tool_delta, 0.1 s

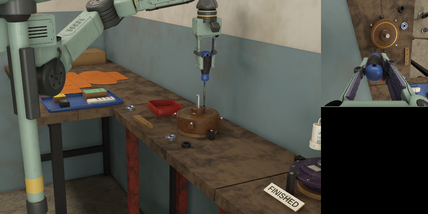R 152 265 1420, 1 100 3, -96 2 -27, 31. Base. Camera 1282, 0 28 96, 100 0 0

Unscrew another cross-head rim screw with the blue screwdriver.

R499499502499499442491 B500500500
